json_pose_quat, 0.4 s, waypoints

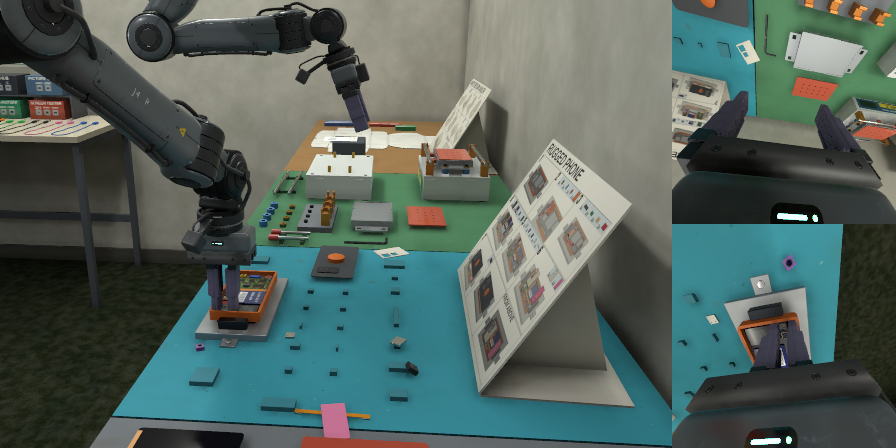R 81 -215 41, -1 0 -100, -100 1 1, 15. L 276 248 257, 34 0 -94, 0 100 0, 94. Base. Camera 313 -1079 458, -6 95 -31, 100 7 1
{"right": {"position": [0.081, -0.215, 0.041], "rotation": [0.001, 0.704, -0.710, -0.003], "gripper": 0.015}, "left": {"position": [0.276, 0.248, 0.257], "rotation": [0.175, 0.001, 0.985, 0.000], "gripper": 0.094}, "base": [0.000, 0.000, 0.000]}

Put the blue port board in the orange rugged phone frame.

{"right": {"position": [0.081, -0.216, 0.045], "rotation": [0.002, 0.704, -0.710, -0.003], "gripper": 0.024}, "left": {"position": [0.276, 0.248, 0.256]}}
